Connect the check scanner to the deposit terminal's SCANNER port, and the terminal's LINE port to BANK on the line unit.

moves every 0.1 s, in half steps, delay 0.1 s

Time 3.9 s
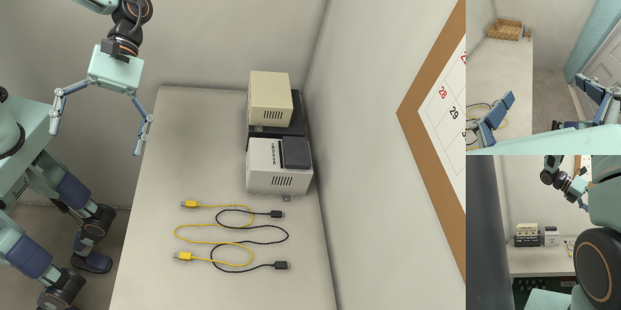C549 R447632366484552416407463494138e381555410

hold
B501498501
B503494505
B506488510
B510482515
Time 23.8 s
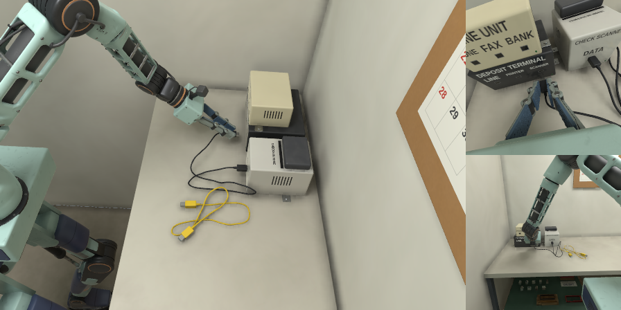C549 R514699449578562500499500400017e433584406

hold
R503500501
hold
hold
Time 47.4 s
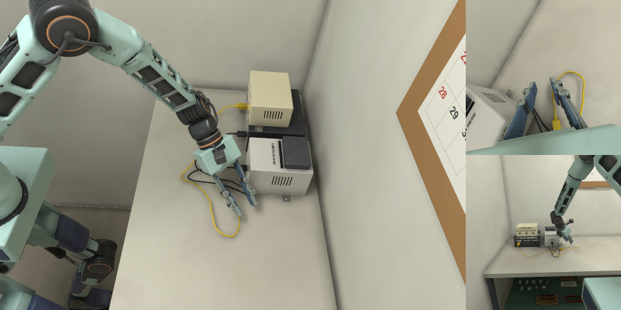C549 R524699382550575457421519442036e440579385

R501498502528526496500
R500498500528528496500
R500496500527528498500
R500498500525528499500
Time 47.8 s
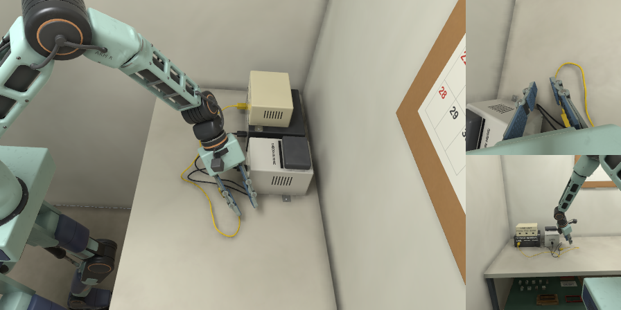C549 R524698382544582464412532465036e440577379

R500498500525528499500
R498498501526528501500
R500496500524530502500
R502498499524530502500
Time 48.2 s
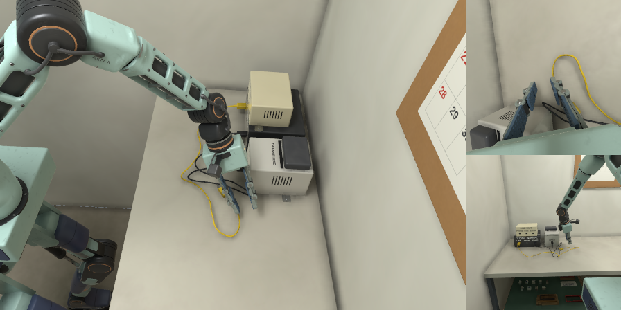C549 R524698382537589472407536491036e440576374

R500498500523530503500
R500498500523530503500
R498498501523532503500
R500498500521532504500
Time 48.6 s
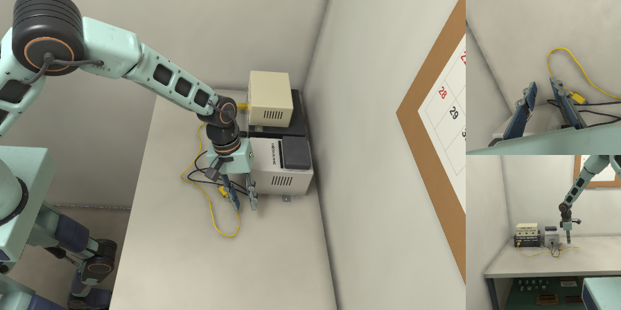C549 R524697382530593481408533518036e441576368

R500496500519532505500
R500498500520532507500
R500496500520532507500
R499496498518532508500
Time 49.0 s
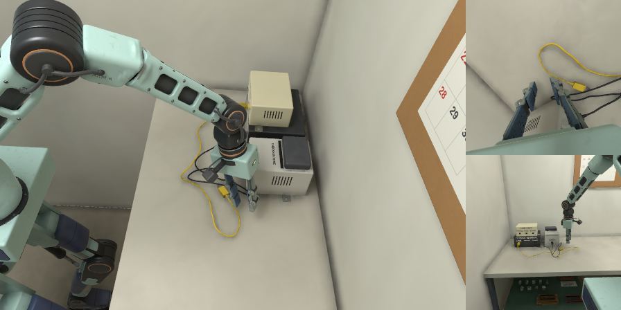C549 R524697382523597489414525545036e442577363

R498496501518532508500
R500498500517532509500
R500498500516534512500
R500498500516534512500
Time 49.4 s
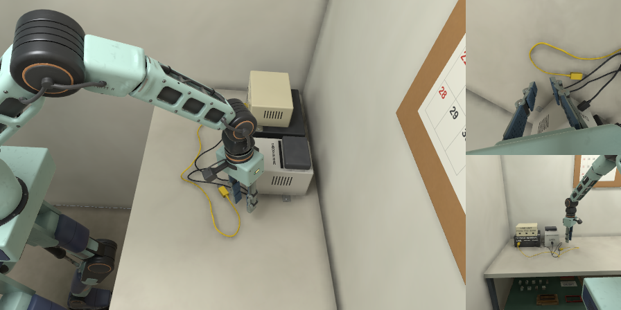C549 R524696382515599498427512567036e444579359

R498496501516534512500
R498496501514532513500
R499496503514532513500
R498498501512534514500
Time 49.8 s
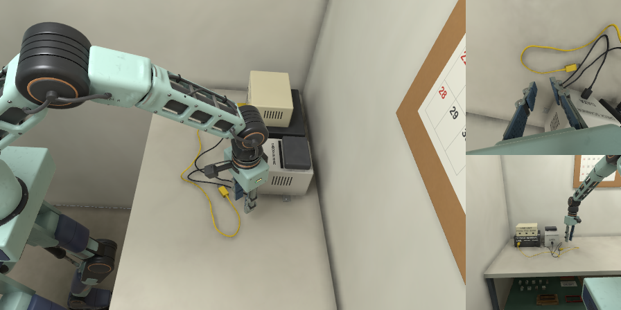C549 R524695382506600507446497584036e446581356

R498498501512534514500
R498498501512534516500
R497500502512532516500
R498502504510532517500
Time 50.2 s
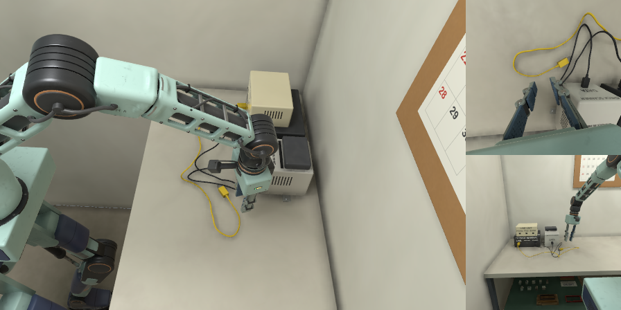C549 R523694382499599516470484594036e449584354

R497500502508532518500
R497502502508532518500
R498502501508532518500
R499502503506532519500
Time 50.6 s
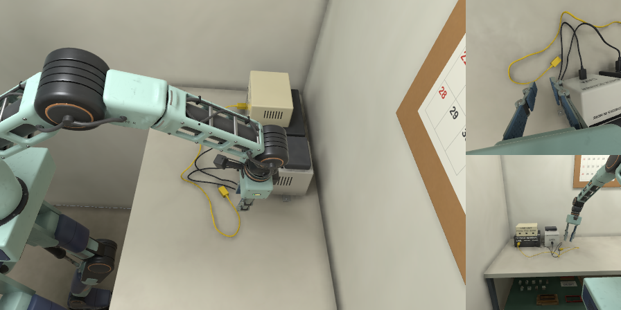C549 R522695383490596524496475597036e452588352

R499502503507532521500
R498502504507530521500
R498502501506530522500
R497502502504530523500
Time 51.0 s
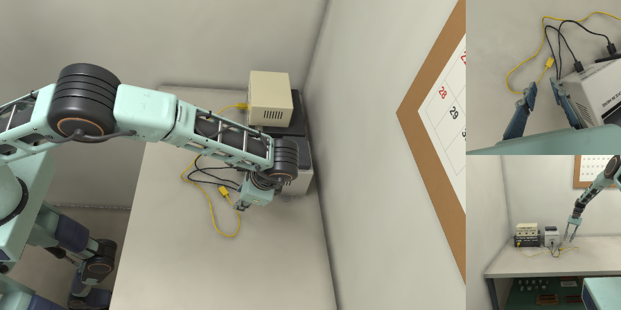C549 R522695383482593533523471593036e455594351

R498502504504530523500
R498502504502530524500
R498502501502530524500
R498502504503528526500
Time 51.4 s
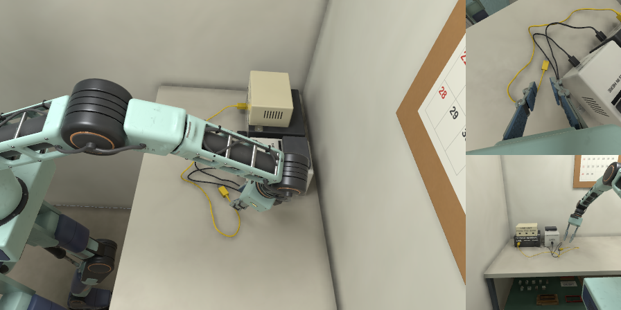C549 R522695384475588540549476584036e459599350

R498502501502528527500
R498504501502528527500
R499502503500526528500
R499502503499524526500
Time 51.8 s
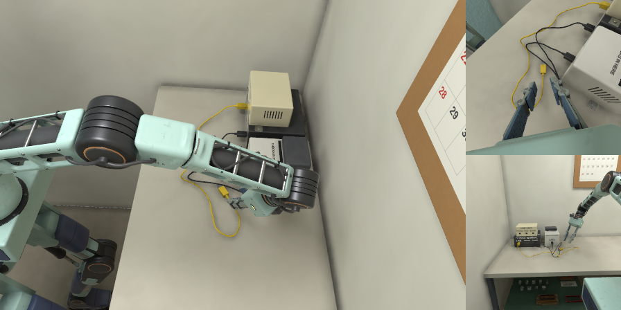C549 R521696384467582548569486571036e462607349

R498504504500522523500
R495504503500516516500
R497504502
hold
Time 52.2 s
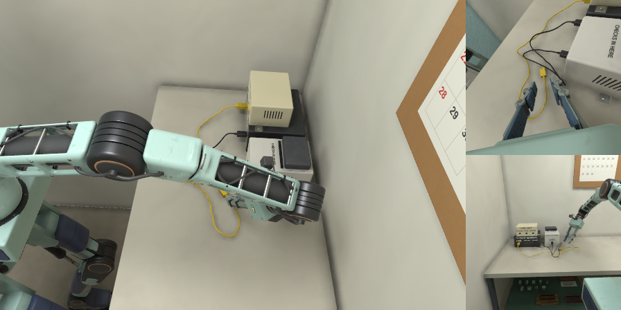C549 R520697385462576553581499559036e465613349

R498502501500500500500
R500502500
hold
hold
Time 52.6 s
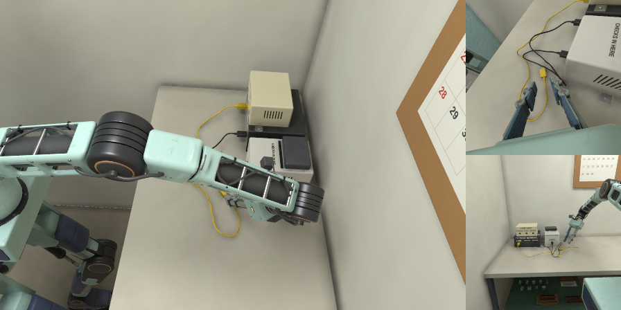C549 R520697385462576553581500558036e465613349

R491514512500502500493
R481530527500504500500e495486499
R475538537500504500500e496486500
R474538535500504500500
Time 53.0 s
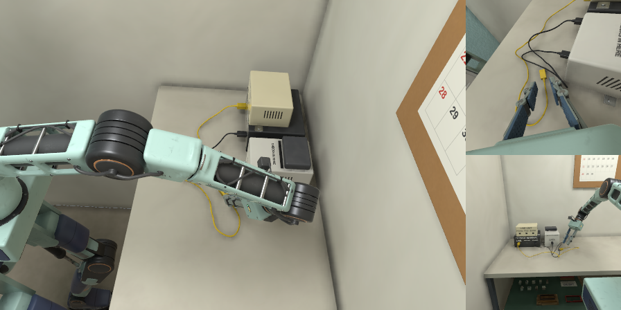C549 R518700388462575554582500557029e464612349

R479530528
R486522520
R493512511
R497506506
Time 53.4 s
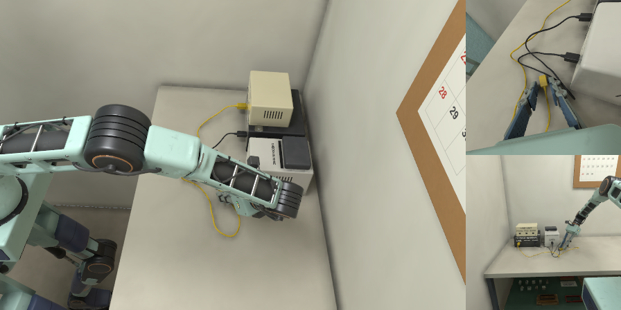C549 R514707394463575555583500556029e464610350

R499502503
hold
R498502501
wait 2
R500504500
R500508500
hold
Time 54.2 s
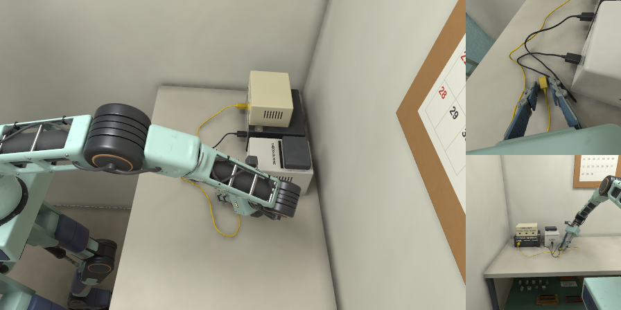C549 R513708395464575555583500556029e464610350

hold
R500508500498500501472
hold
hold
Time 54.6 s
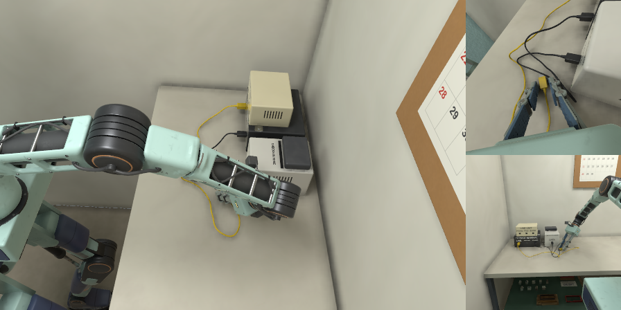C549 R514708395464575555583499555025e464610350

hold
hold
hold
R500498488
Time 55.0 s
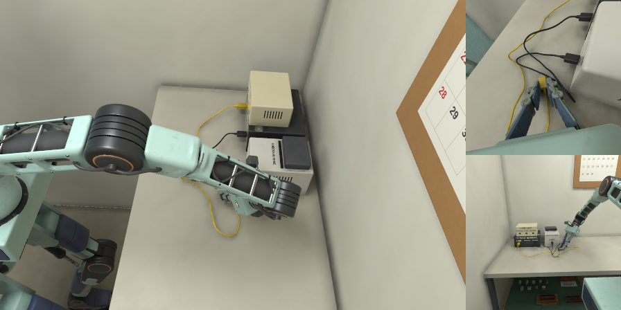C549 R514708395464575555583499555017e464610350

R511484471
R516464468501498497500
R508450477503492489500
R498450492505484481500
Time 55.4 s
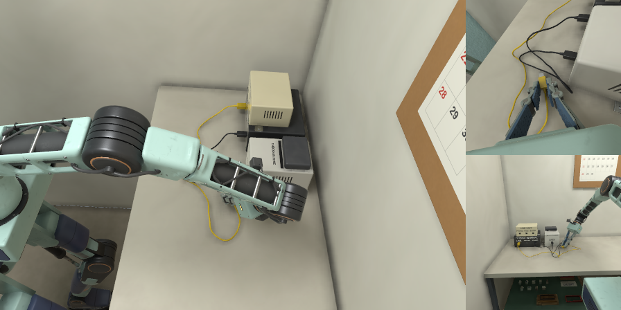C549 R516703390464576555582498557017e464610349

R496462500507478475500
R496474505507474473500
R496478505507474473500
R494478506507474473500
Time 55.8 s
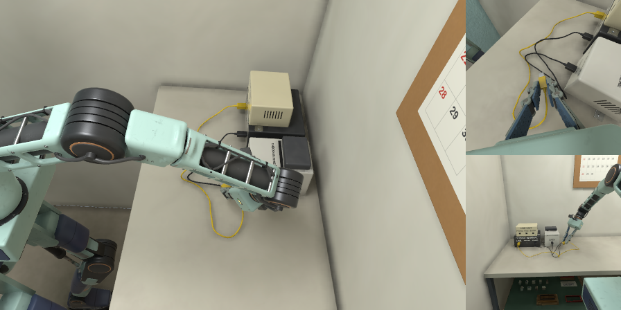C549 R515695390470580553570481569017e459600347

R495478507506474471500
R496480509505474472500
R495480512503472473500
R495482515503472473500
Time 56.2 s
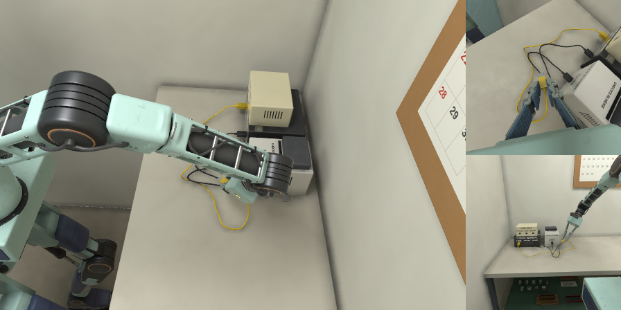C549 R514691392477583551549465580017e454592346

R495484515503472473500
R495484515503474473500
R496486516503472473500
R497486518501472474500
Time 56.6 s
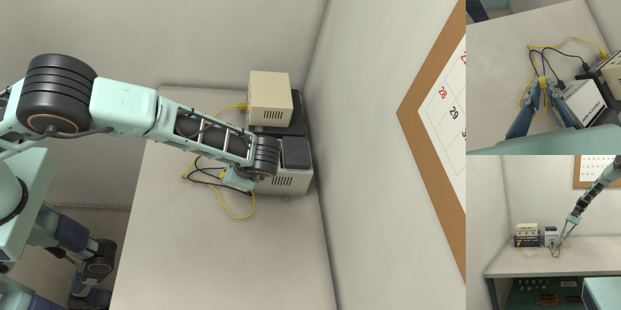C549 R513687395484586549523455587017e449586346

R497488518499472475500
R495488519499470475500
R495490519499470475500
R496490521498472473500
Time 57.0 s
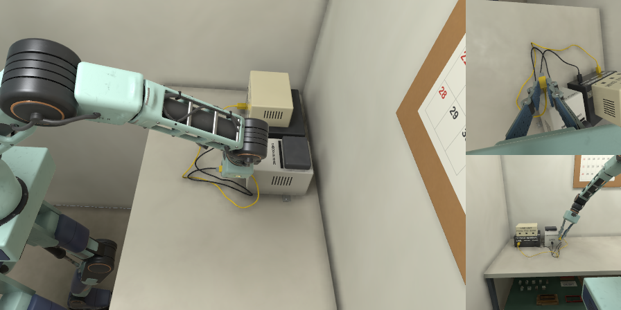C549 R512684400491589546494454589017e444581347

R496492521497472474500
R494492522497470474500
R494494522498470476500
R496494521496470477500
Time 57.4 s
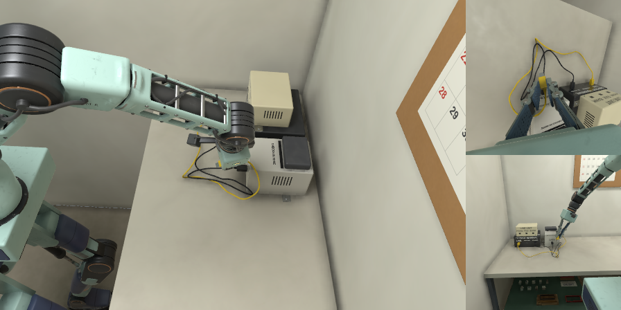C549 R511683404499590543466460585017e440577348

R496494521496470477500
R494496522493470476500
R494494522493470476500
R495494524493470476500
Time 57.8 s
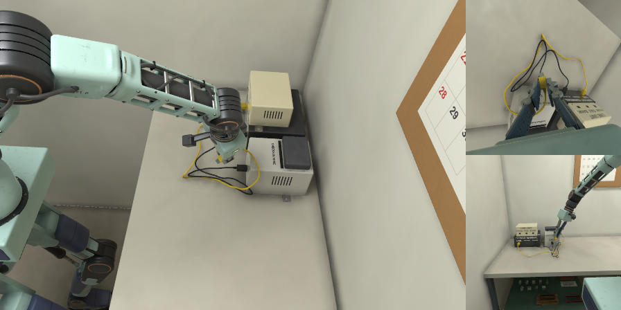C549 R510682409506592539441472576017e437574349

R496498521492470477500
R496496521492470477500
R494496522493470479500
R494498522491470480500
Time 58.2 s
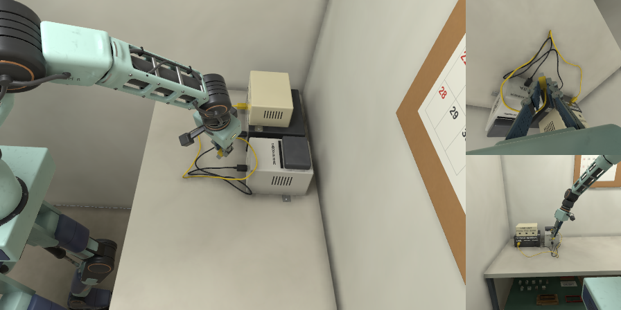C549 R509681414513592536422488561017e434571352

R495498524490470478500
R495498524488470479500
R494498522488470479500
R496498521488470479500
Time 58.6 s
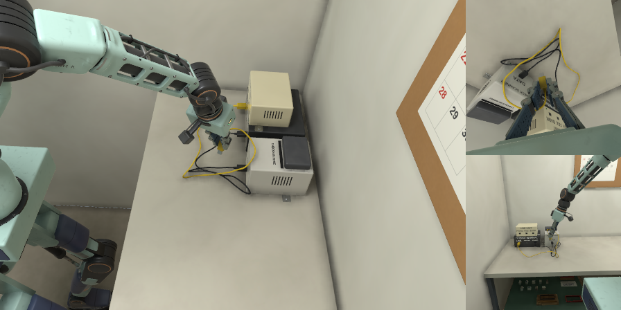C549 R507680419520593532409505542017e432569355

R494498522486468480500
R495498524486468480500
R495498524486470480500
R494500522485470481500
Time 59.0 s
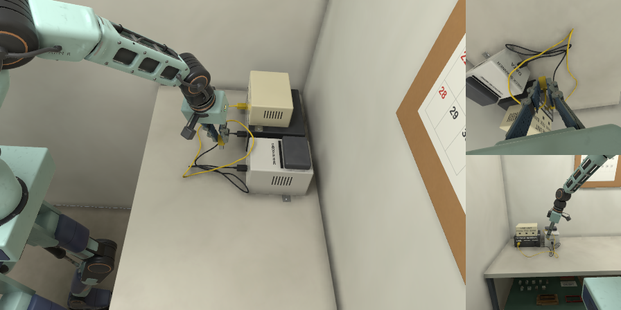C549 R506680424527592528404523518017e429567359

R496500521483470482500
R496500521483470482500
R494498522483470482500
R494498522484470484500
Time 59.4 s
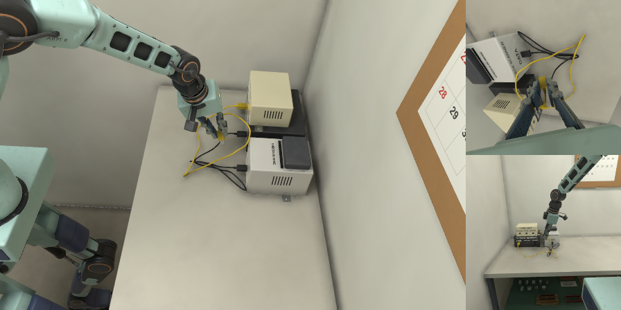C549 R505680428534591524407537493017e427566365

R495500524481470483500
R497500523481470483500
R495500524481470483500
R496500521480470486500
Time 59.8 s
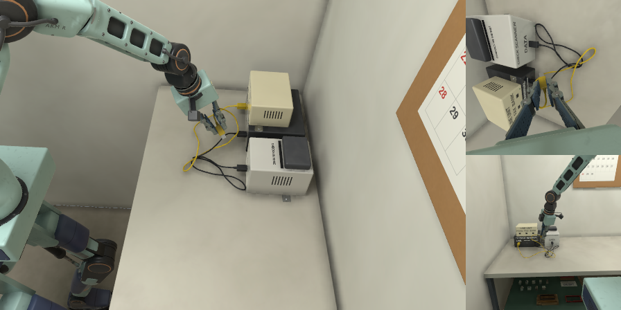C549 R504680434541589519417545467017e425565371

R497500523479470484500
R497498523479472484500
R497498523478472485500
R499500522476472486500
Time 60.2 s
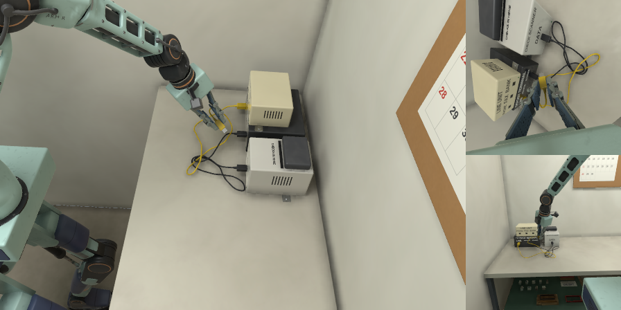C549 R503679438547587515432546443017e423565377

R500500523476472486500e504508519
R501500522479472487500e504508516
R503500521477472488500
R502500524475472489500
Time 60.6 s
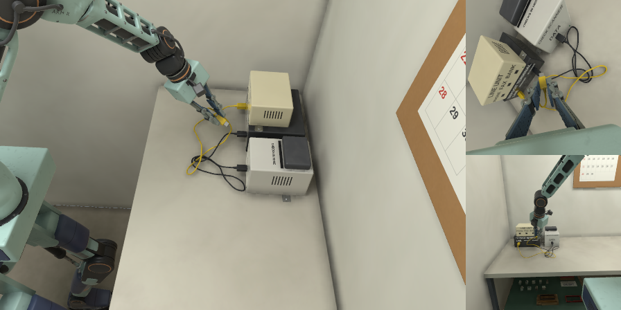C549 R503679443553584510452540422017e423566381

R504498523475474489500
R507500521475474489500
R509500520475472489500
R513500518475474489500
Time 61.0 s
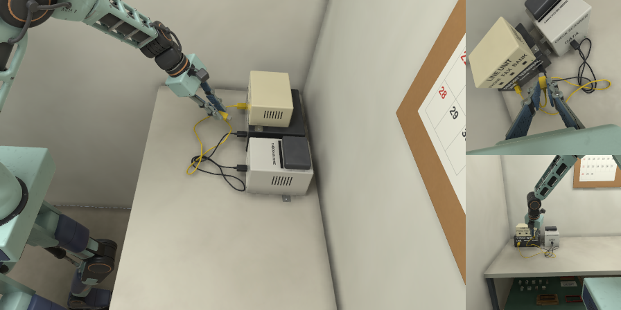C549 R505679448558581505472527408017e425568386

R516500516473474490500
R520500514473474490500
R521498509472474491500
R524498505477480492500
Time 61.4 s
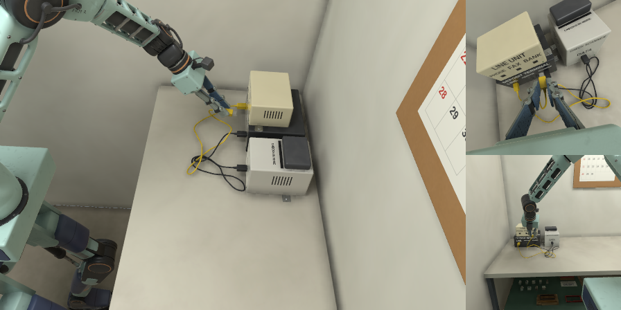C549 R508679452564577501492508401017e427571391

R524500502
R521500500496498498500
R513500499
R507500500
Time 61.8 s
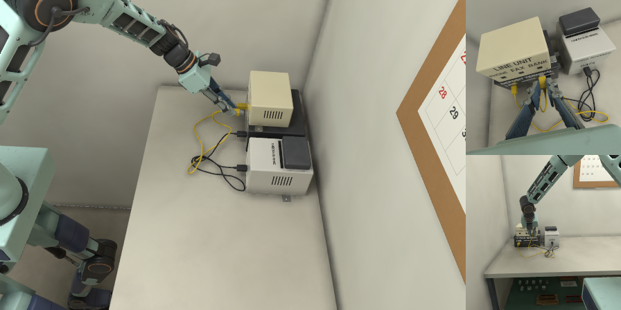C549 R513679452566575499499500400017e429574393

hold
hold
R500500500
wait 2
R506498499501498502500
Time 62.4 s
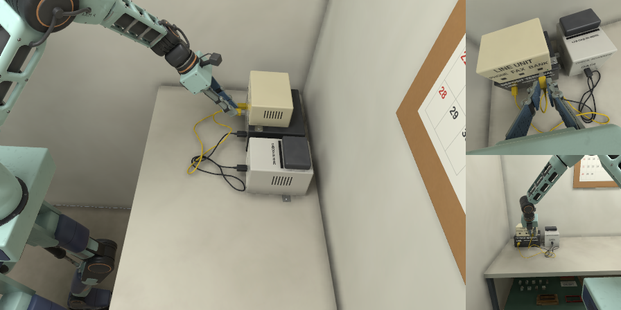C549 R514679452566575499499500400017e430574393

R512496500501496502500
R513498499
R511500499
R513500499
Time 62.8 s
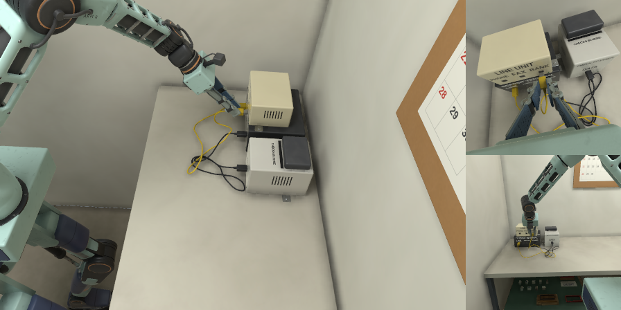C549 R516679452565576501501500400017e431574392

R516500500
R516500500
R519500501501498497500
R523502500
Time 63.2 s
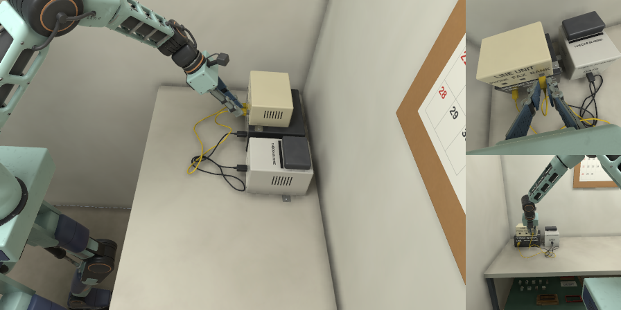C549 R518679452565576501501500400017e432575392

R525502499500500496500
R531502501500500493500
R535502501
hold
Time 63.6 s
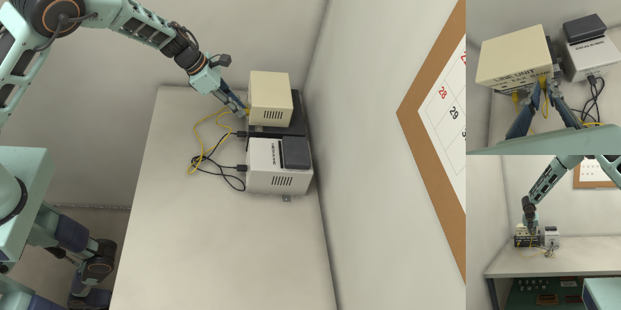C549 R520679452566575501501500400017e433576393

hold
R519500501
R509500499499498498500
R503498501500500500500
